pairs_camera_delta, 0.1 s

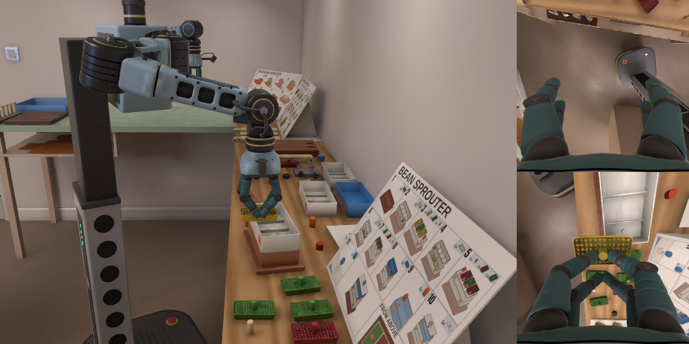R 3 79 930, -1 95 32, 100 -2 9, 7, tips 19 -11 131, 19 12 132, -19 6 130, -19 -6 130. L -253 -333 1702, -1 94 33, 16 33 -93, 112, tips 19 66 131, 19 -66 131, -19 -66 131, -19 66 131. Base. Camera 543, 1 -95 -32

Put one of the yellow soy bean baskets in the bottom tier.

R: position x=+12 y=-17 z=+73 rotation rx=+0.4 ry=-2.0 rz=-0.3 grip=-7 thumb thumb_x=+0 thumb_y=+8 thumb_z=-3 index index_x=+0 index_y=-13 index_z=-5 middle middle_x=+0 middle_y=-9 middle_z=-4 ring ring_x=+0 ring_y=+9 ring_z=-4 | L: position x=+0 y=+0 z=+0 rotation rx=-0.1 ry=+0.0 rz=+0.0 index index_x=+0 index_y=+0 index_z=+0 middle middle_x=+0 middle_y=+0 middle_z=+0 | base forward=+0 left=+0 turn_left=+0.0
